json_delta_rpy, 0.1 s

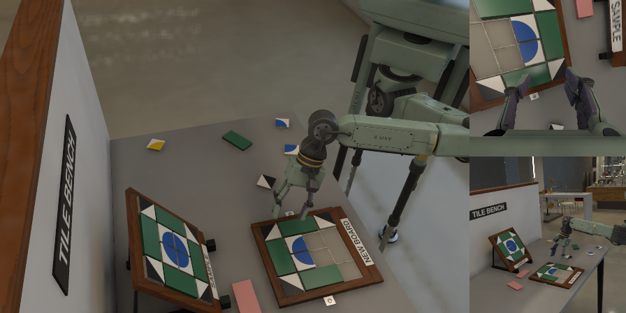R 731 -56 87, 37 -4 -93, 58 -77 26, 63. Base. Camera 1327 211 885, -58 -44 -69, -60 80 0

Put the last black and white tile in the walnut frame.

{"arm": {"position": {"x": -11.7, "y": -14.7, "z": 0.6}, "rotation": {"roll": 0.7, "pitch": 0.1, "yaw": -3.6}}}
